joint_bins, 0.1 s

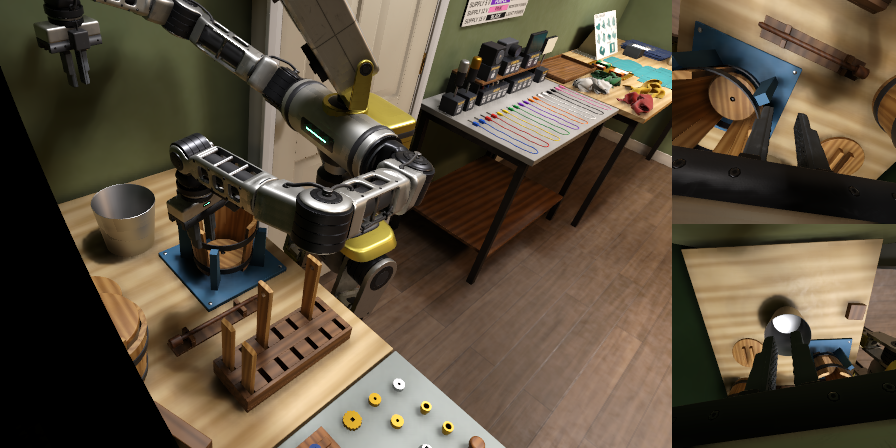R joints 128 49 -107 65 -73 111 -91, 482 -381 392, 0 0 -100, -96 -28 0, 16. L joints 102 19 -97 98 -75 85 4, 392 17 199, -8 -2 -100, 96 27 -8, 25. Torso joints 465. Base. Camera 706 707 864, -55 -55 -62, -78 61 14

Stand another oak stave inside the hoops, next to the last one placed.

128 128 128 128 128 128 128 38 128 142 128 133 125 129 117 57 128 128 128 128
